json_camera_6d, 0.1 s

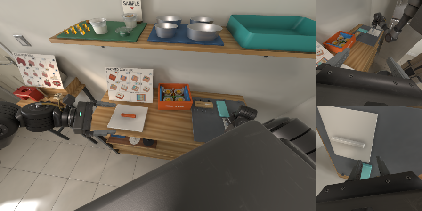R 517 125 752, 23 40 89, -93 35 8, 42. L -188 50 434, 87 7 48, 20 85 -49, 110. Base. Camera 778, 0 -61 -79
{"right": {"position": [0.517, 0.125, 0.752], "rotation": [0.274, 0.847, -0.455, -0.935, 0.346, 0.081], "gripper": 0.042}, "left": {"position": [-0.188, 0.050, 0.434], "rotation": [0.445, -0.523, -0.727, 0.198, 0.849, -0.489], "gripper": 0.110}, "base": [0.000, 0.000, 0.000]}

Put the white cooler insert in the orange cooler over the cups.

{"right": {"position": [0.534, 0.133, 0.754], "rotation": [0.476, 0.654, -0.588, -0.823, 0.567, -0.036], "gripper": 0.042}, "left": {"position": [-0.189, 0.050, 0.435], "rotation": [0.445, -0.523, -0.727, 0.198, 0.849, -0.490], "gripper": 0.110}, "base": [0.000, 0.000, 0.000]}
